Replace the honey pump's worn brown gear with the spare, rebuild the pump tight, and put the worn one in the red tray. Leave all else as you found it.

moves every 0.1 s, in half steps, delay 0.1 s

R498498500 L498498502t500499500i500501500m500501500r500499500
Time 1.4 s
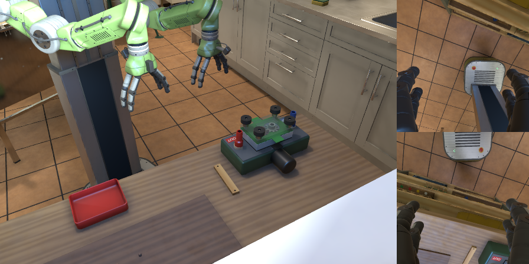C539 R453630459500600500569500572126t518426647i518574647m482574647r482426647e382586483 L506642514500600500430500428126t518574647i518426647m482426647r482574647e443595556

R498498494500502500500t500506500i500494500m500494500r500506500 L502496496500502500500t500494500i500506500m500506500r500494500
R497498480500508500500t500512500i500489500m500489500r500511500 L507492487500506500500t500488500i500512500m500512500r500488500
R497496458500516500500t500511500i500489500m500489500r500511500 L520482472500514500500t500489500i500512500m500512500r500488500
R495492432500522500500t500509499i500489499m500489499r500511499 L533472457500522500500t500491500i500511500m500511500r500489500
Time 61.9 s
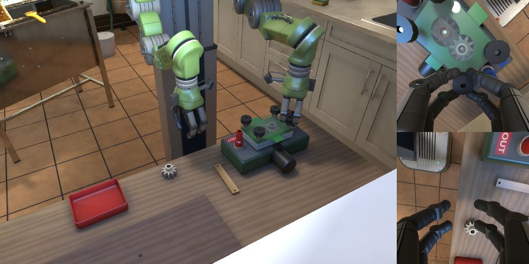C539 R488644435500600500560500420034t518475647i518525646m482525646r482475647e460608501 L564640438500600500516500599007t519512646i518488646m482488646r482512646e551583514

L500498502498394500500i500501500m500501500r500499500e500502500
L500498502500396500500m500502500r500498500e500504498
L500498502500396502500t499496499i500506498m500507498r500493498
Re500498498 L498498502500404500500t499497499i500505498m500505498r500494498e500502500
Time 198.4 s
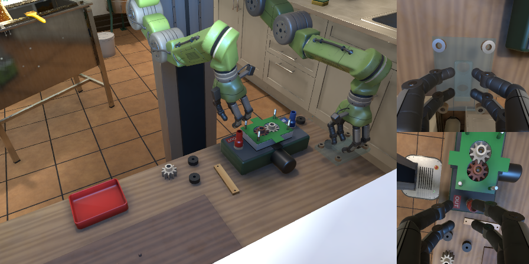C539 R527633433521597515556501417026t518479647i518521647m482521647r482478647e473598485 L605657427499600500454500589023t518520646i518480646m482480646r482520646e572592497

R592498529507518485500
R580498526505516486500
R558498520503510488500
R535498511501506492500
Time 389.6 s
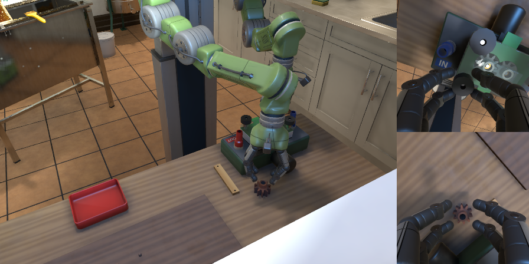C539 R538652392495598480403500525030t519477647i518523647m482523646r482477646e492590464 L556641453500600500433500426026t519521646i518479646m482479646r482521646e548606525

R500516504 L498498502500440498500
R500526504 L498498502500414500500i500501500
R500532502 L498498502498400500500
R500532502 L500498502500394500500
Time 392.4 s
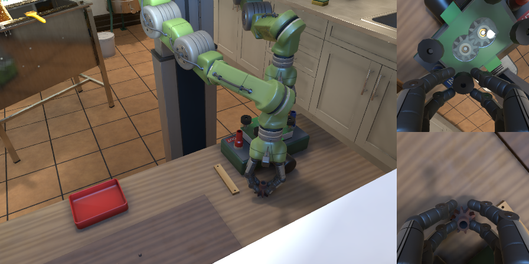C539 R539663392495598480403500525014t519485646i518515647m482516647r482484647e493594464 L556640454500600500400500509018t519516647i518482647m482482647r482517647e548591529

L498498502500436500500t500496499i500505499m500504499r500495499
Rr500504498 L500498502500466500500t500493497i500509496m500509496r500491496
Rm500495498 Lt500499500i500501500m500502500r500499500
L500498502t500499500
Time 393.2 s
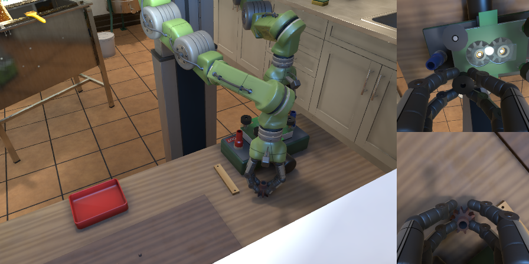C539 R539663392495598480403500525014t519485646i518515647m482516647r482484647e493594464 L556640454500600500404500471009t519513646i518488646m482487646r482512646e548591529

L500498502t499491497i500511496m500511496r500489496
hold
Rr500507498 Lt499492497i500509496m500510496r500490496
Lt500493497i500507497m500508497r500492497
Rm500494498 Lt500495498i500505498m500505498r500494498
L500498502500518498500i500504498r500495498
Rr500507498 L502498502500546498500t499496498
L502498502500574500500
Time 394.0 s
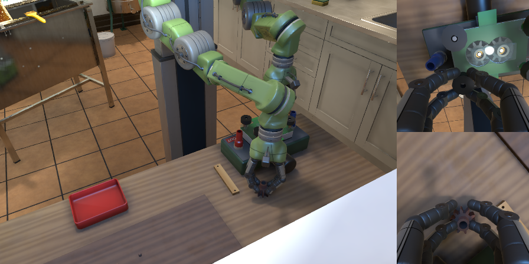C539 R539663392495598480403500525014t519485646i518515647m482516647r482484647e493594464 L556640454501600500402501481009t519513646i518488646m482487646r482512646e548592529

L500498504500596500500t499495498i500506498r500492497
Rm500493498 L500498504500606500500t500492497i500509497m500508497r500489496
L500498502500608500500t500491497i500511496m500510496r500488495
Rr500508498 L500498502500608500500
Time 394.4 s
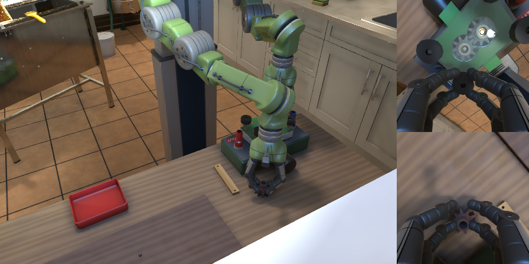C539 R539663392495598480403500525014t519485646i518515647m482516647r482484647e493594464 L556640454500600500413500549008t519513646i518488646m482488646r482512646e548595529

L500498504500608500500t499493497i500509496m500508497r500490496
L500498504500610500500t499495498i500507497m500506498r500492497
Rm500492497 L502498502500608500500t499497499i500505498m500504499r500495498
L502498502502608500500t499498499i500504499m500503499r500497499
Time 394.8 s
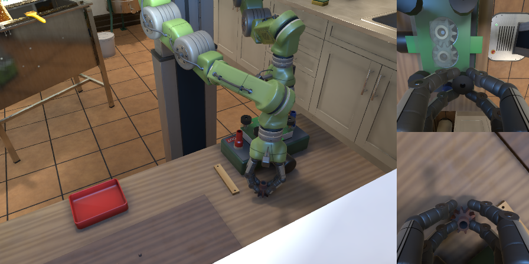C539 R539663392495598480403501525014t519485646i518515647m482516647r482485647e493594465 L556640454500600500476500597008t519512646i518488646m482488646r482511646e548598528

L500498502502608500500t499498499i500503499m500502499r500497499e502498496
Rr500508497 L500498502500608500500t499499499i500502499m500501499r500498499
L500500504500608500500e500502496
Rm500491497 L500500504500608500500t500498499i500504499m500502499r500497499e500500496
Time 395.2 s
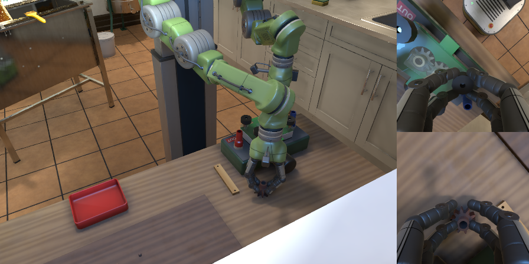C539 R539663392495598480403500525014t519485646i518515647m482516647r482485647e493593464 L556640454500600500553500585010t519513646i518487646m482487646r482512646e548599527

L500498502500608500500t500495498i500509496m500507497r500493497e500498496
L500498502500608500500t500492497i500513494m500512495r500489495e500500496
L500498502500608500500i500513494r500489495e500500496
L500498504500608500500i500513495e500498498
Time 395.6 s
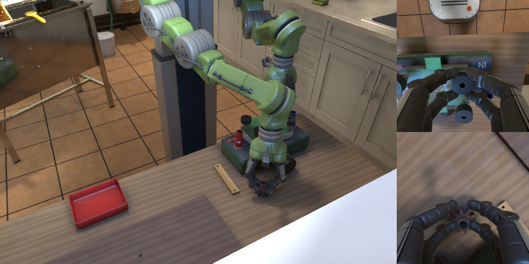C539 R539663392495598480403500525014t519485646i518515647m482516647r482485647e493593464 L556640453500600500598500520008t519511646i518488646m482487645r482511645e548599527

Rr500508497 L500498504500608500500e500498498
Rm500490497 L500498504500610500500
Re502500498 L500498504500610500500e500500498
L500498504500608500500e500498498
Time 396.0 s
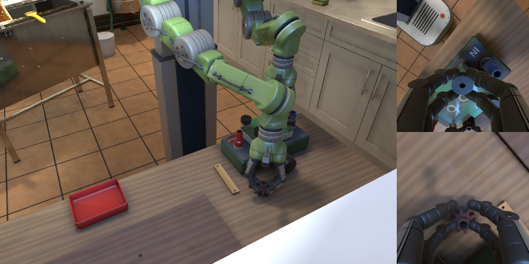C539 R539663392495598480403501525014t519485646i518515647m482516647r482485647e493593464 L556640453500600500582500443007t519511646i518488646m482488645r482511645e548599527

L500498504500608500500e500500498
L502498504498608500500e500502498
Rr500509496 L502498504498608500500e500500498
L502498504500608500500
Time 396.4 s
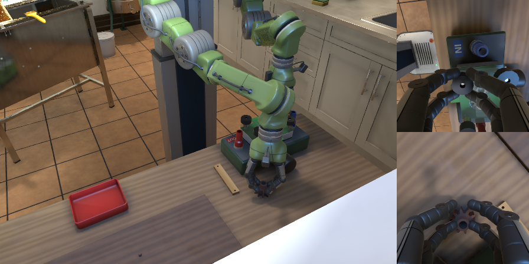C539 R539663392495598480403501525014t519485646i518515647m482515647r482484647e493594465 L556640453500600500515500401007t519511646i518488646m482488645r482511645e548599527

L502498504500608498500t499495498i500510496m500509497r500491496
L502498504500596500500t500497499i500504499m500504499r500496499
Rm500490496 L502498504500578500500t500500499i500499500m500499500r500499500
L502498502500548500500t500501500m500498500r500501500
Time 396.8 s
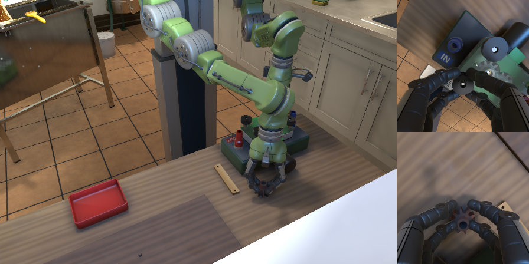C539 R539663392495598480403501525014t519485646i518515647m482515647r482484646e493593464 L556640454500600500445500417008t519512646i518488646m482488646r482512646e548602527

L502498502500520500500t500501500i500498500m500497500
Rr500510497 Lt500502500i500498500m500497500r500501499
L500500502t500504500i500496500m500496500r500502499
Lt499507500i500494500m500494500r500506500
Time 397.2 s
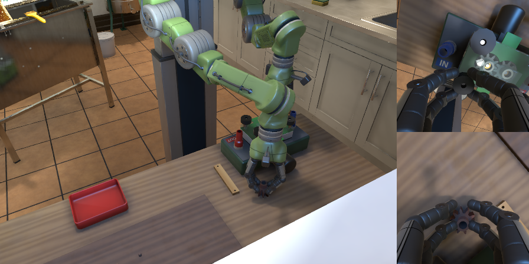C539 R539663392495598480403500525014t519485646i518515647m482515647r482484646e493594464 L557640454500600500432500426013t519514646i518486646m482485646r482515646e548602526

L500498502500486500500r500507500
L498498502500462500500i500496501m500497501r500507501
L498500502500436500500m500498501r500503501
Rr500511496 L498500502500412500500r500500501
